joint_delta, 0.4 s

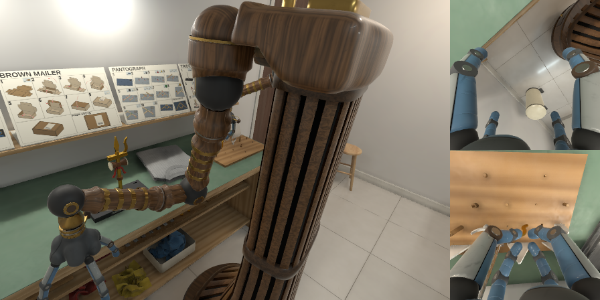R joints 80 84 -118 96 83 -61 -16, 558 -564 105, 1 6 -100, 82 58 4, 25, tips 0 -22 179, 22 0 178, 0 23 179, -22 0 179. L joints -46 21 114 123 -21 -113 12, 305 548 68, 0 0 -100, 0 -100 0, 195, tips 0 110 179, 110 0 179, 0 -110 179, -110 0 179. Torso joints 471. Base. Camera -283 774 791, 47 -76 -45, -82 -56 10

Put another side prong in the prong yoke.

R499499500502498500504499t500500500i500500500m500500500r500500500 B500500500
